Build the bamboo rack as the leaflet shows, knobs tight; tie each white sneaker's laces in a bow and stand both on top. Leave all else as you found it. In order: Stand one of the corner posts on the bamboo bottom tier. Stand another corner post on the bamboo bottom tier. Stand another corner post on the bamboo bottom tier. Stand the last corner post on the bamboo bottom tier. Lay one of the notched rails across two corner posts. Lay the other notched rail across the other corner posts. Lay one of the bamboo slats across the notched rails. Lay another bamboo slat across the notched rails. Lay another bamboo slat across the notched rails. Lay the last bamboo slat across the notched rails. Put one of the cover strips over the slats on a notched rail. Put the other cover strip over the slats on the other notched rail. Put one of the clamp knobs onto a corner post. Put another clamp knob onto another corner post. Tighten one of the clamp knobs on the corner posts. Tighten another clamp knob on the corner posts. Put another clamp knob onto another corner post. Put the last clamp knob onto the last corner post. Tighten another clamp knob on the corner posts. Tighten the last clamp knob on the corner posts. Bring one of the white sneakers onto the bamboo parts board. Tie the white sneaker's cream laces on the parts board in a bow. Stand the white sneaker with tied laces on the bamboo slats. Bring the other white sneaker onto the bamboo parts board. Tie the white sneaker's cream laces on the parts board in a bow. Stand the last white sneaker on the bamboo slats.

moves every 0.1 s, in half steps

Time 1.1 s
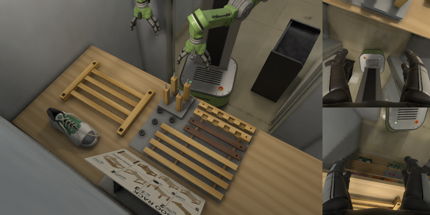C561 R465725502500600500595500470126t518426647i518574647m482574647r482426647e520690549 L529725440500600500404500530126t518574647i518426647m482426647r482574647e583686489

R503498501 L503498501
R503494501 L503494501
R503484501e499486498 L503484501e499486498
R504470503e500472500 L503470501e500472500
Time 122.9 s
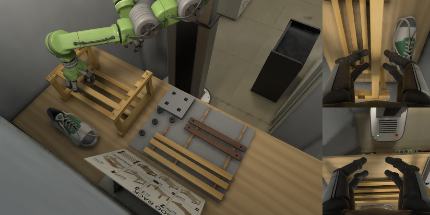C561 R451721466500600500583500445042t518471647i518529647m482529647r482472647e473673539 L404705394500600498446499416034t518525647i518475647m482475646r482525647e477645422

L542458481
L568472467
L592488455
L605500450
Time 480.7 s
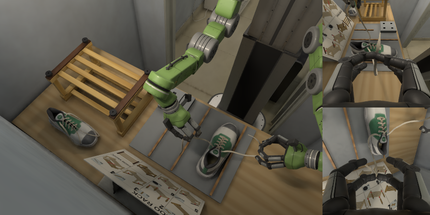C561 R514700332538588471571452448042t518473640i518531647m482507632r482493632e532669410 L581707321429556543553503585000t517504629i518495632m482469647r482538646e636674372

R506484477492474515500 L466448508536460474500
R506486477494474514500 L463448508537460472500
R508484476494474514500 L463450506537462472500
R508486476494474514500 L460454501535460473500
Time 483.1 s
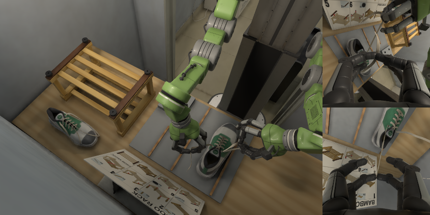C561 R516693317524594476597474497042t518473640i518531647m482507632r482493632e532663397 L556682320435571528464439571000t517504629i518494633m482469647r482538646e627667367

hold
hold
hold
hold
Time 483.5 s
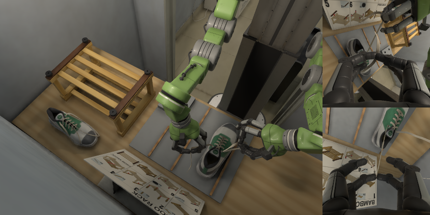C561 R516693317524594476597474497042t518473640i518531647m482507632r482493632e532663397 L556682320435571528464439571000t517504629i518494633m482469647r482538646e627667367

hold
hold
R486504512483480498500 L506476503502500504500
R471512522465462498500e486520516 L515456508507498510500e505508488
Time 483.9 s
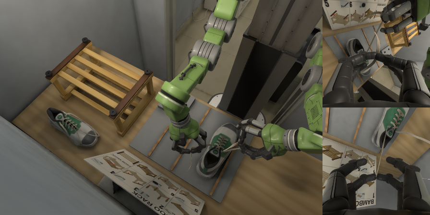C561 R516693317525594475597474499042t518473640i518531647m482507632r482493632e531665398 L556682320435571528464439570000t517504629i518494633m482469647r482538646e627666367

R463516528455454501500e488512529 L533462533516498523500e523532510
R467514528450456503500e490504532 L546484559526498536500e538558539
R472512528446458508500 L541498571528502542500
R478510527446462512500 L521502570528504542500
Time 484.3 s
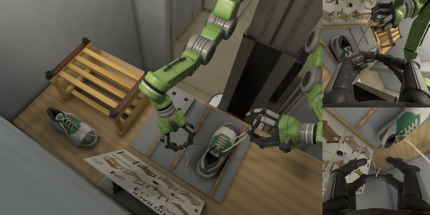C561 R509696322536581454590484541042t518473640i518531647m482507632r482493632e529670410 L564675329421549537479422559000t517504629i518495633m482469647r482538646e634676374

R481510524446464517500 L480500562525508539500
R482510514447468519500 L442500553524512537500
R486518478449476515500 L421504548524514537500
R496524439452484507500 L417510545521512536500
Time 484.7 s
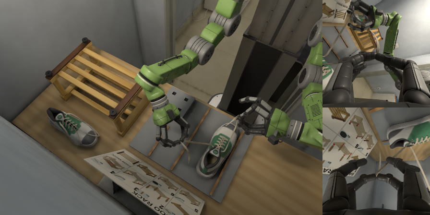C561 R505698323539564434578515561042t518473640i518531647m482507632r482493632e529682418 L555674342415519549506411544000t517504629i518495632m482469647r482538646e634683380

R512524419454490503500 L426514540515512537500
R525522417459494503500 L441516535504510538500
R535524419469500500500 L479512520480506540500
R539530423480506497500 L514508506458500537500
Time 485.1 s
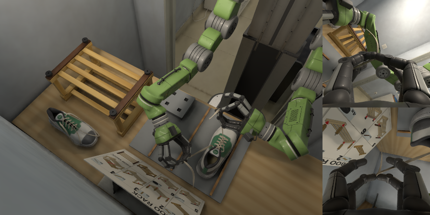C561 R508702307542547422574532559042t518473640i518531647m482508632r482493632e530687414 L543676348417497555529413539000t517504629i518495632m482469647r482538646e632688381

R546536427486510494500 L531508504447496536500
R549534434486510491500 L530512509444496536500
R550514461490506476500 L525516514444498536500
R545488490495502460500 L523520515444498536500
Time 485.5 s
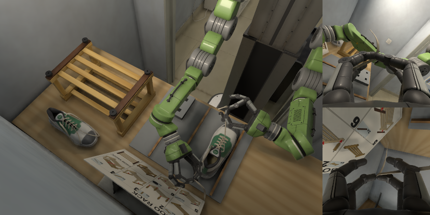C561 R518709292542534415580531552042t518473640i518531647m482508632r482493632e533690410 L549679349417495555549449570000t517504629i518495632m482469647r482538646e635691384

R534476514499496446500 L520524512445498537500
R524472528505490439500 L520524508445498537500
R519478533509486435500 L518526504445498537500
R519486533512484435500 L517528498445498537500
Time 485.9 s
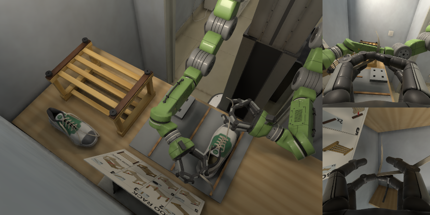C561 R524703296556515418583495556042t518473640i518531647m482508632r482493632e532690411 L553684351417494555555495583000t517504629i518495632m482469647r482538646e636695387

R519494533515482438500 L515528494447496536500
R521498532522480442500 L512528494447496536500
R521502532530480444500 L511528490445496537500
R520510535536480448500 L509530486445496537500
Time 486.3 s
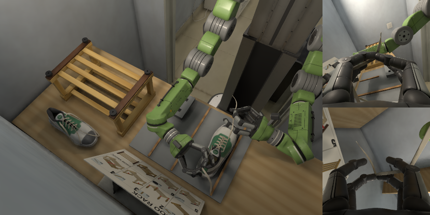C561 R528703303568499427565454561042t518473640i518530647m482508632r482493632e530690411 L556691349417492555547542578000t517503629i518495632m482470647r482538646e636698386

R521512536540480450500 L508530485444496536500
R523514540542480451500 L505528484444496536500
R524514542543480453500 L504528482443496534500
R522516543547480456500 L504528478443494534500
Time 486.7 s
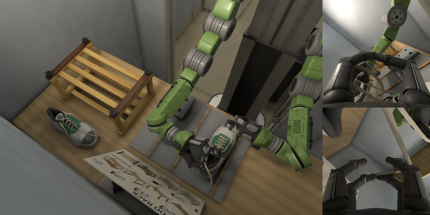C561 R532706310575493435534419548041t518473640i518530647m482508632r482493632e530690412 L557697345417492556528579554000t517503628i518495632m482470647r482538646e635700382

R521516545551480460500 L502526474442494532500
R518516547553482464500 L501526472444496531500
R516516548553482468500 L500522473444496531500
R515514546550484470500 L500518473448496529500
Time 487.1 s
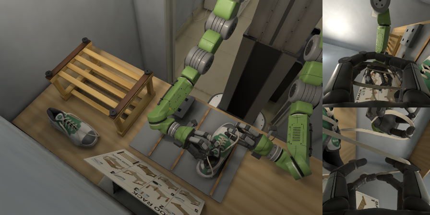C561 R536710320581494442505402517040t518473640i518529647m482508632r482493632e531691415 L557703339417494555504598518000t517503629i518495632m482470647r482538646e634702377

R509508531531490482500 L501510484465498520500
R505502513512494494500 L500504496
hold
hold
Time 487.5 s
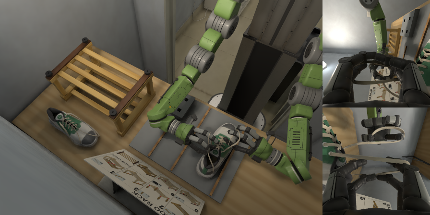C561 R538711324583495445496400503040t518473640i518529647m482508632r482493632e531691416 L556704336417494556495600503000t517503629i518495632m482470647r482538646e633702374

hold
hold
hold
hold
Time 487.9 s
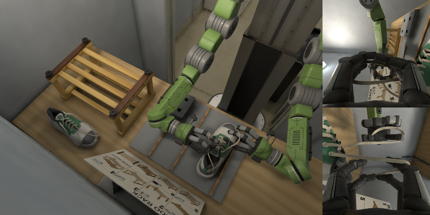C561 R538711324583495445496400503040t518473640i518529647m482508632r482493632e531691416 L556704336417494555495600503000t517503629i518495632m482470647r482538646e633702375

hold
hold
hold
Lt501492498i500507501m500511499r500488500
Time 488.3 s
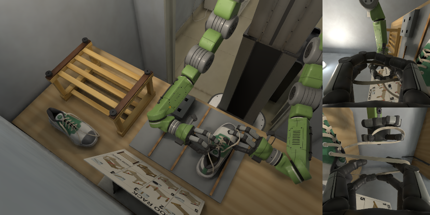C561 R538711324583495445496400503040t518473640i518529647m482508632r482493632e531691416 L556704336417494555495600503000t517503629i518495632m482470647r482538646e633702375

Lt501513512i500491506m500515497r500491502
Lt501514512i500490506m500517495r500483496
Lt501516511i500490505m500517494r500483495
Lt500512508i500493505m500515495r500483495
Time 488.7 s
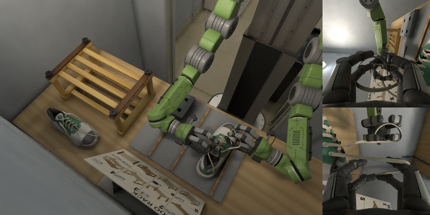C561 R538711324583495445496400503040t518473640i518529647m482508632r482493632e531691416 L556704336417494555495600503015t518517641i518486639m482487642r482521644e633702375

Li500495504m500513495r500486496
Li500495504m500512496r500487497
Li500495503m500509496r500488496
Li500495503m500508497r500488496
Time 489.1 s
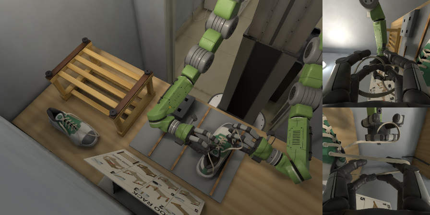C561 R538711324583495445496400503040t518473640i518529647m482508632r482493632e531691416 L556704336417494555495600503028t518524647i518480644m482498639r482510642e633702375

Lr500487495
Lr500487494
Lr500486494
hold
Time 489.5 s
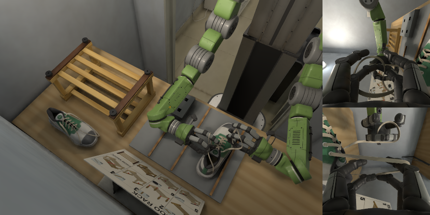C561 R538711324583495445496400503040t518473640i518529647m482508632r482493632e531691416 L556704336417494555495600503032t518524647i518476646m482497640r482508642e633702375

hold
hold
hold
hold
